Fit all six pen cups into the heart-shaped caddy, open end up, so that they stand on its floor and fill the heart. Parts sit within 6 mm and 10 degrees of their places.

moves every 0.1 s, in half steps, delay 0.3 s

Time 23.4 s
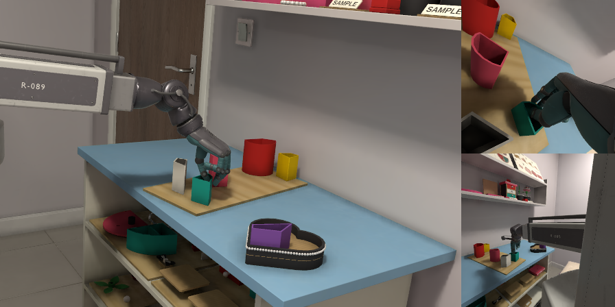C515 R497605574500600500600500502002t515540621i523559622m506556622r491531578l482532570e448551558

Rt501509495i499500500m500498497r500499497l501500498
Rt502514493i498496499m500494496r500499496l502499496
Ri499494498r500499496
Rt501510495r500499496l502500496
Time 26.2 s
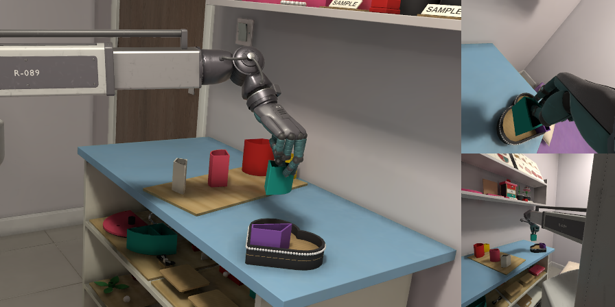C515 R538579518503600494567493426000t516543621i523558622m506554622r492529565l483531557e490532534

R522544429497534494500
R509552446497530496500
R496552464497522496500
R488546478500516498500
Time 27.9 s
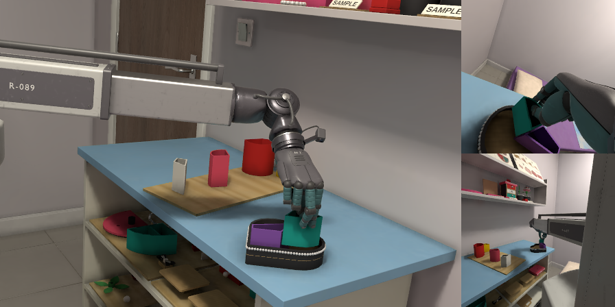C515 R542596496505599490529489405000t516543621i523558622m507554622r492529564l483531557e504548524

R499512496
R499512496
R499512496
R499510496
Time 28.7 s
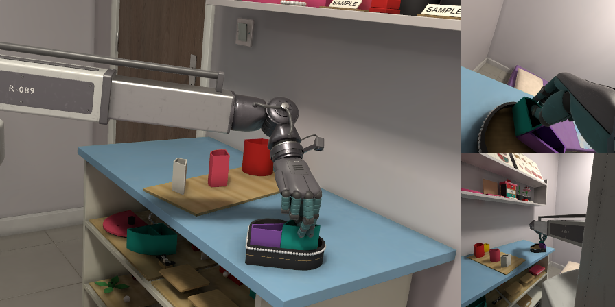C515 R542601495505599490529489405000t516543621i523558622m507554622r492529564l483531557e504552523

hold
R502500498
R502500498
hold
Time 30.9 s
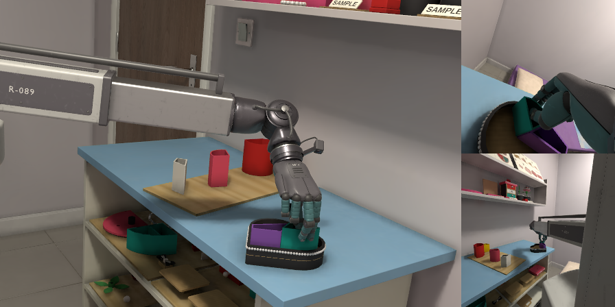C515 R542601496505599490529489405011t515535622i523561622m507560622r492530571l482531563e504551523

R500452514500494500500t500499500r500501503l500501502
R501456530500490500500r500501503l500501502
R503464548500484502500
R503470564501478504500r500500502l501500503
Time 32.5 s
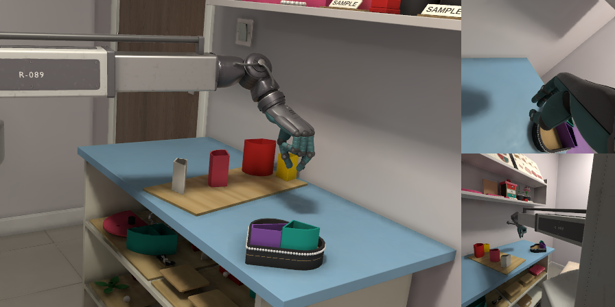C515 R544585559502600494591495459013t515534622i523561622m507561623r492532578l482532570e493536561

R505514619505450503500
R505516617504450501500
R504516615504452501500
R504516613504454501500
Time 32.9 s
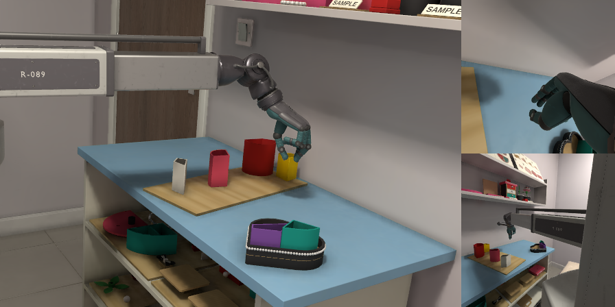C515 R544588585501600496600499496013t515534622i523561622m507561623r492532578l482532570e494537574

R505516607504458501500
R506518601504462501500
R506518588504466501500
R504516577504470501500
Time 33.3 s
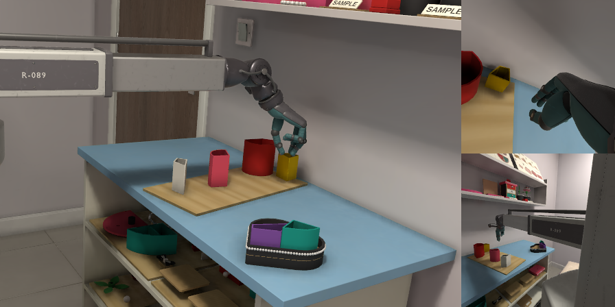C515 R545591610501600498596500529013t515534622i523561622m507561623r492532578l482532570e497540587

R504514558502478502500
R505510542502484502500
R502506522502490500500
R501502506
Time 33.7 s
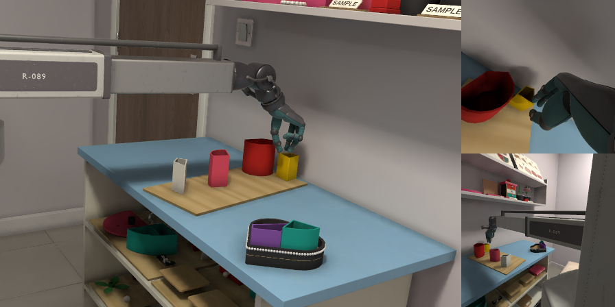C515 R546595627500600499587500549013t515534622i523561622m507561623r492532578l482532571e502543597

hold
hold
R502506498500500502500
R502516498
R504524497
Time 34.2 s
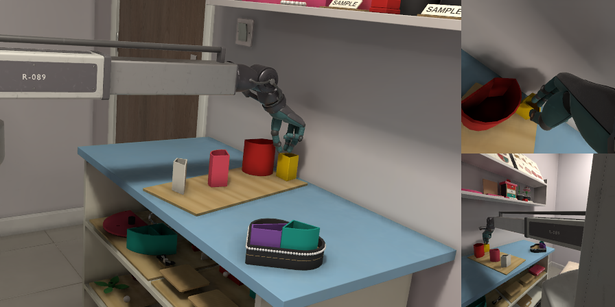C515 R546596630501600500585499553013t515534622i523561622m507561623r492532578l482532571e503544599

R502528500
R502524500
R504516499t500501500i500501500m499497499
R504506499t500505500i500498500m499495500
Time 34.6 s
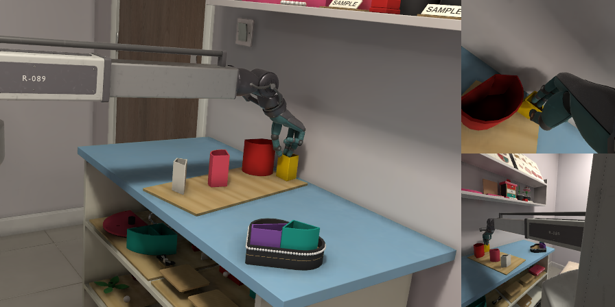C515 R546600630500600500585500553013t515534622i523561622m507561623r492532578l482532571e504548599

hold
hold
Ri500497499
Rt500502499i501500500m500498499
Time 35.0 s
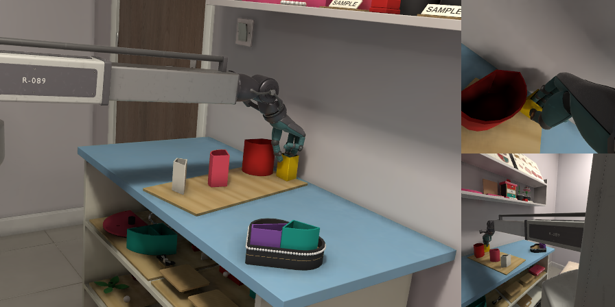C515 R547603630500600500585500553007t515537622i523560622m506557623r492532578l482532571e504550599

Rt501506497i500498499m500496498r500499497l501499498
Rt500502501i500502501m500497500r499500500l500500501
Rt499497501i500501500m500500501l500500501
Rt500502499i500502500m500499499r499500500l500500501
Rt501509495i499498499m500496497r500499496l501500497
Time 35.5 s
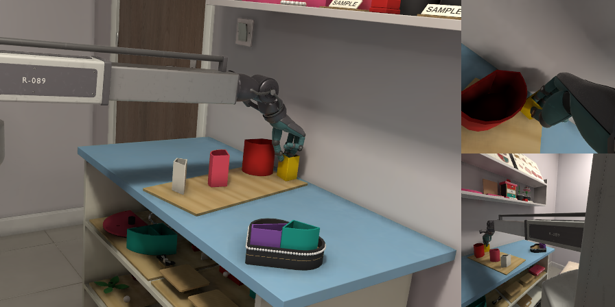C515 R547603630500600500585500553001t516541621i524558622m506555622r492531577l482532569e504550599

Rt502516493i499494499m500491496l502499496
Rt501514495r501499496
Rt501512496i499494499r500499496l502500496
R500500498r500499496l502500496
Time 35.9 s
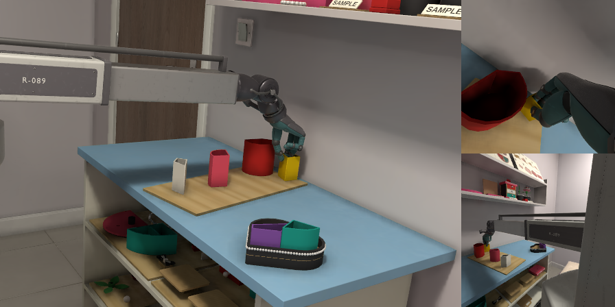C515 R547603630500600500585500553000t516542620i523560622m506554622r491531576l482532569e504550599

Rt501513494r500499496l501499496
Rr500499496l501499496
hold
R502494498t500513494r500499496l500500497
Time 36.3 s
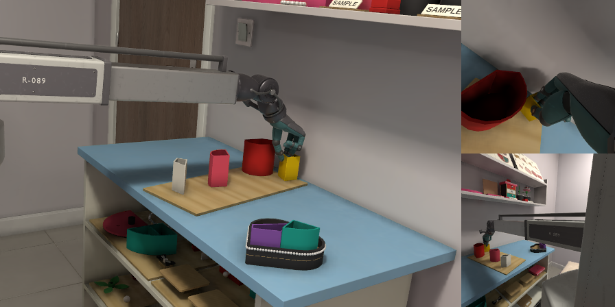C515 R547603630500600500585500553000t516542621i523558622m507553622r492530572l483531563e504550599

R502488498
R502478498r500500496l500501498
R499470496
R497468482500502500500
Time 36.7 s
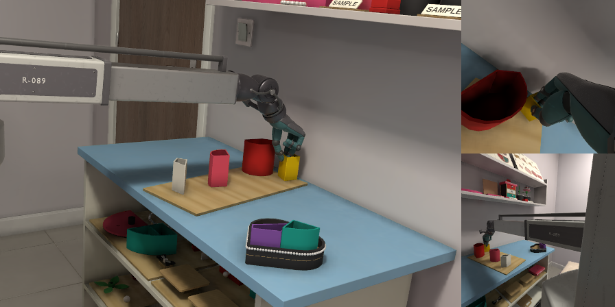C515 R547602630500600500585500553000t516542621i523558622m507553623r492528568l483530559e504549599

R494472467500504500500m498492496r500500497
R491474447500504500500
R486476431500506500500
R483480416500508500500
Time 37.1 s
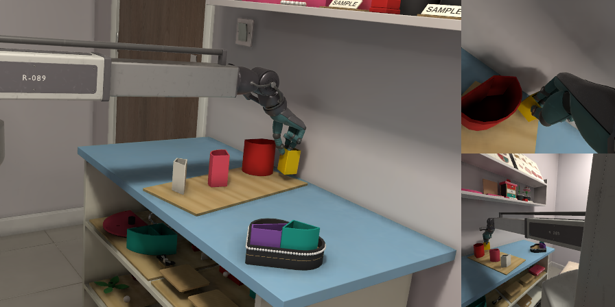C515 R546596628500600500585500552000t516542621i523558622m507553623r492529566l483531557e503544596

R482484408500508500500
R480488398500508500500
R477490392500508500500
R475490385500510500500
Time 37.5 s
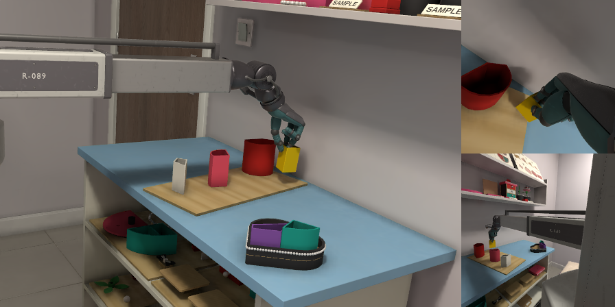C515 R543592613500600500588500548000t515542621i523558622m505553623r492528565l483531557e498540582

R475490383500512500500
R475492381500512500500
R477494382500510500500
R477496380498510500500
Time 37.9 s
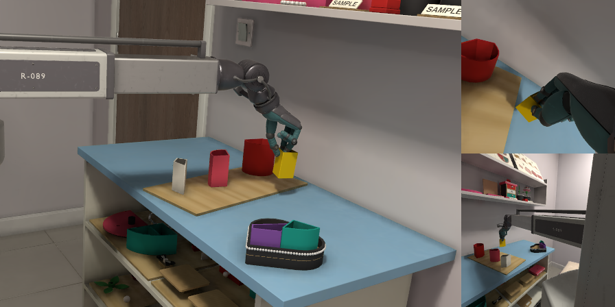C515 R538589590501600501591499542000t515542621i523558622m505553623r492528565l483531557e490539562

R475496381498512500500t500512495
R475498381500512498500
R475500381500512498500
R477502384500510500500
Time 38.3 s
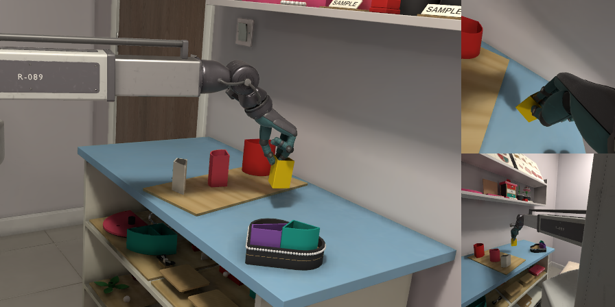C515 R532588564501600501594499534000t515542621i523558622m505553623r492528565l483531557e482538542

R478502388500510500500
R479506394498510500500
R480510400498510500500
R482512410498508500500
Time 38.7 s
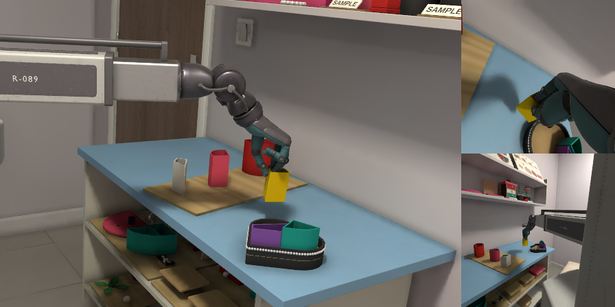C515 R527588540502600502596497527000t515542621i523558622m505553623r492528565l483531557e474539522

R484514420500506500500
R488514435500504500500
R492512453498504500500
R495508474
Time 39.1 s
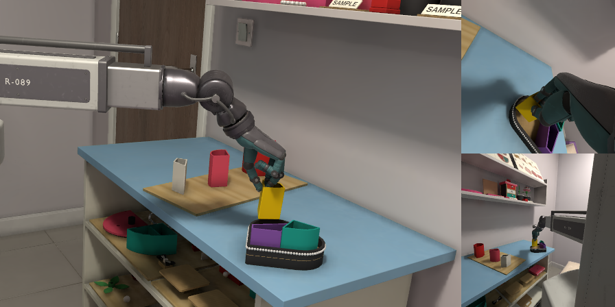C515 R522590519503600501598497520000t515542621i523558622m505553623r492528565l483531557e469541508

hold
R502500498
hold
hold
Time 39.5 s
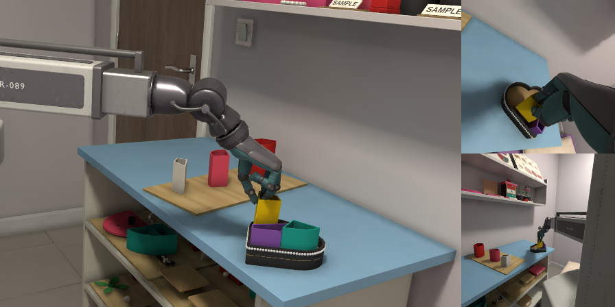C515 R520592511503600501598497518000t515542621i523558622m505553623r492528565l483531557e468542503

R499502496501504496500
R497506492503506491500
R499508492
R501508494502502498500
R503510495
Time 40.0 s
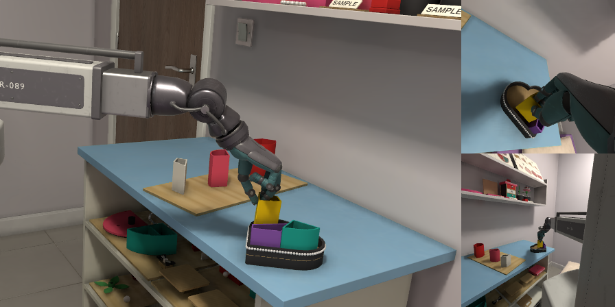C515 R520593511505600501598495517000t515542621i523558622m505553623r492528565l483531557e466543503

R501512496
R499512496
R497510496
R497508496
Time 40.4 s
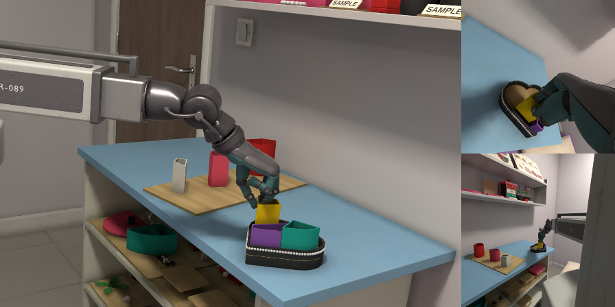C515 R520595510507600502599493515000t515542621i523558622m505553623r492528565l483531557e466545502

R497508494t499511495
R497510494
R497510494
R499510496
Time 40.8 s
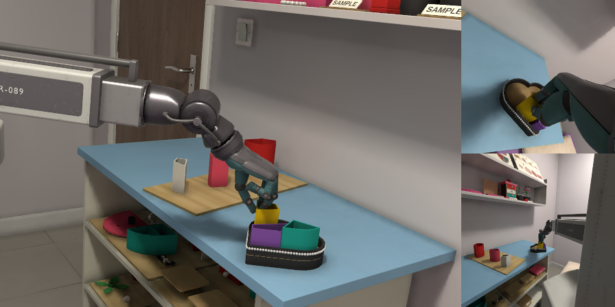C515 R520597509507600502599493515000t515542621i523558622m505553623r492528565l483531557e465547502

R500510498
R500510498
R500508498
hold
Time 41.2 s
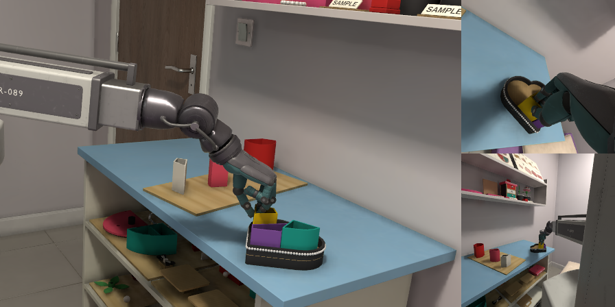C515 R519599509507600502599493515000t515542621i523558622m505553623r492528565l483531557e464548501

R502500498
hold
hold
hold
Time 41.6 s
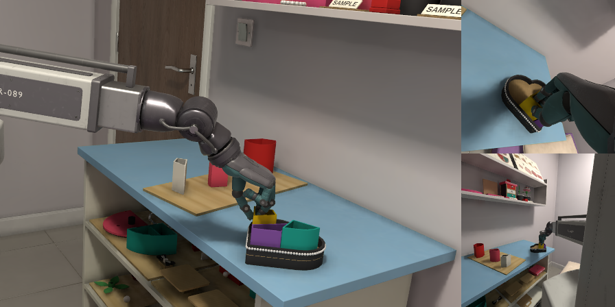C515 R519599509507600502599493515000t515542621i523558622m505553623r492528565l483531557e464549501

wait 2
Rt500509496i500497499m500493496
Rt500503499i500499500m500497499r500500499
Rt500499500i500501500m500501500r500500501
Rr499500500
Ri500501500m500501500r500500499
Rt500499500i500501500m500501500r500500499
Rt500497500i500503501m500503500
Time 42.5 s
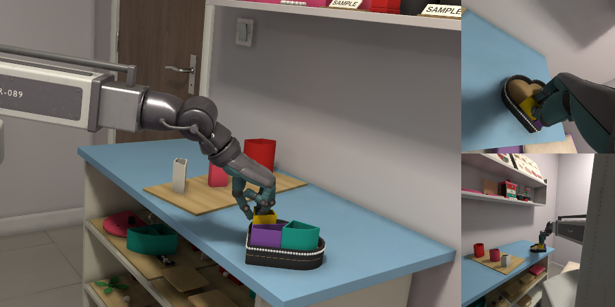C515 R519599509507600502599493515002t515540621i523559622m505555623r492528565l483531557e464549501

Rt499496500
Rt500497500m500503500r500500502l500500502
Rt500497500m500504500r500500503l499501505
Rt500498501i500499500r499502506l499500506
R502492500t500498501m501502500r499502506l500501509
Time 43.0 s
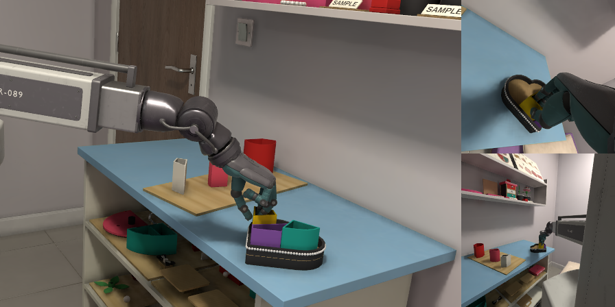C515 R519599508507600502599493515008t515537621i523562623m505558623r492528566l483531557e464549501

R502480500
R500466498i501500500r500501503l500501504
R500456500t501499500i501501500m500501500r500501503l500501502
R496454513r500501503l500501502
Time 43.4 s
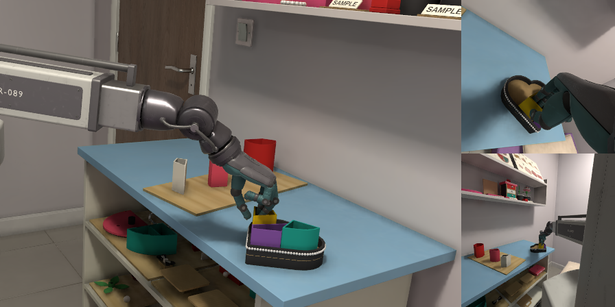C515 R519597509507600502599493515012t514534622i523561623m506561623r491530574l482532566e464547501

R490460532498502500500t500499500
R481468552498504502500l500500503
R476476569498506502500
R472484584498506502500l500500501
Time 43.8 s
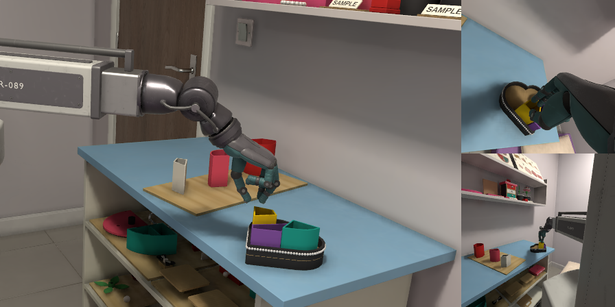C515 R518588512507600501599493515014t515534622i524562623m506562623r491532577l482533568e463540504

R467492597498506502500l500500501
R464498606496508503500
R461504611496508503500
R459508613497506505500
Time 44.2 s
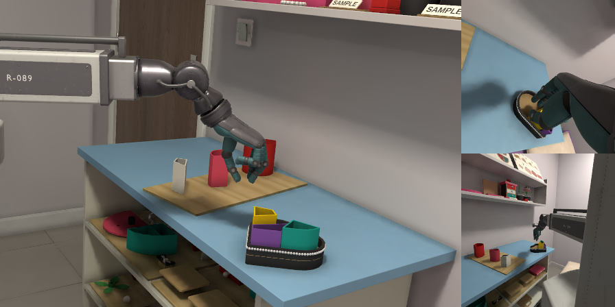C515 R511584529505600499599495510014t515533622i524562623m506562623r491532578l482532570e457536520

R457512611497506505500
R453514610497506505500
R448518605498506502500
R443520600498504502500
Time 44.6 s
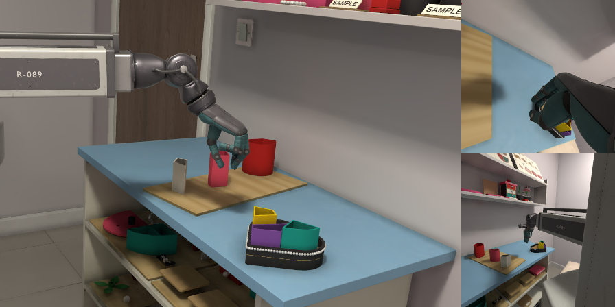C515 R502586553503600495600497505014t515533622i524562623m506562623r491532578l481532570e450537542

R439520592499502504500
R444520583499502504500
R450520572499502504500
R460518558498502502500
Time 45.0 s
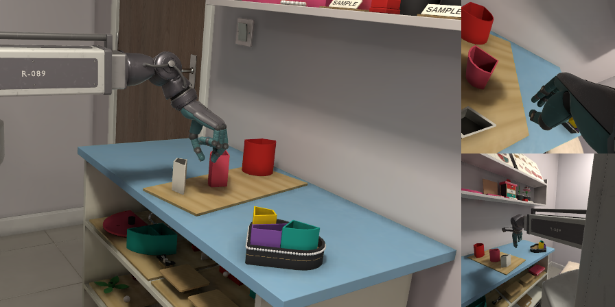C515 R490590575502600493600498501014t515533622i524562623m506562623r491532578l481532570e441540561

R469514544
R482508526
R495502507500500502500
R502500498
